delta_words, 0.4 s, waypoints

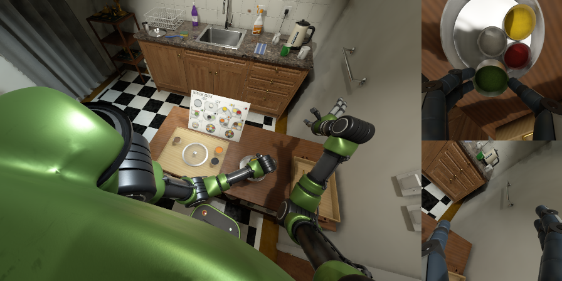R 503 478 434, 49 29 82, 52 -86 -1, 126, tips 0 -75 146, 12 74 147, -12 74 147. L 308 835 280, -2 100 2, 85 0 53, 48, tips 0 33 145, 12 -33 146, -12 -33 146. Base. Camera 1729, 0 86 52, 100 0 0

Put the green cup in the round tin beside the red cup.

R left 1 tipaway 0t500500500i500500500m500500500 L right 6 down 1 near 1 cw 1 tipright 1 close 14t500492499i500506499m500508498 B500500500
